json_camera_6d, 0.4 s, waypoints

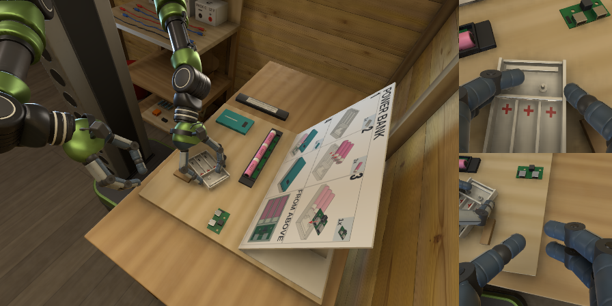R -200 47 492, 62 64 46, -29 73 -62, 18, tips 0 -18 146, 12 17 147, -12 17 147. L -52 52 620, 44 86 27, -78 51 -36, 50, tips 0 35 144, 12 -19 143, -12 -45 146. Base. Camera 555, 8 -63 -77
{"right": {"position": [-0.200, 0.047, 0.492], "rotation": [0.732, -0.250, -0.634, -0.292, 0.725, -0.624], "gripper": 0.018, "thumb": [0.000, -0.018, 0.146], "index": [0.012, 0.017, 0.147], "middle": [-0.012, 0.017, 0.147]}, "left": {"position": [-0.052, 0.052, 0.620], "rotation": [0.445, 0.049, -0.894, -0.780, 0.511, -0.360], "gripper": 0.050, "thumb": [0.000, 0.035, 0.144], "index": [0.012, -0.019, 0.143], "middle": [-0.012, -0.045, 0.146]}, "base": [0.000, 0.000, 0.000]}

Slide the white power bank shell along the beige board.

{"right": {"position": [-0.200, 0.046, 0.492], "rotation": [0.731, -0.260, -0.631, -0.282, 0.727, -0.626], "gripper": 0.018, "thumb": [0.000, -0.018, 0.146], "index": [0.012, 0.017, 0.147], "middle": [-0.012, 0.017, 0.147]}, "left": {"position": [-0.045, 0.016, 0.635], "rotation": [0.580, -0.027, -0.814, -0.607, 0.652, -0.455], "gripper": 0.038, "thumb": [0.000, 0.030, 0.145], "index": [0.012, -0.026, 0.145], "middle": [-0.012, -0.028, 0.145]}, "base": [0.000, 0.000, 0.000]}
